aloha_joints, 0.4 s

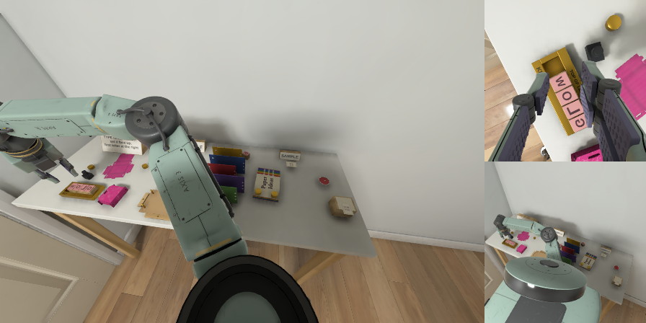R joints -28 111 -99 70 -79 72 38, 543 627 93, 18 30 -94, 87 -49 1, 34. Torso joints 571. Base. Camera 237 6 503, 70 5 -71, 7 -100 0
[-0.494, 1.945, -1.736, 1.224, -1.387, 1.265, 0.664, 0.29, 0.571, 0.000, 0.000, 0.000]

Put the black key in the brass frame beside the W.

[-0.533, 1.952, -1.737, 1.201, -1.511, 1.323, 0.995, 0.29, 0.570, 0.000, 0.000, 0.000]
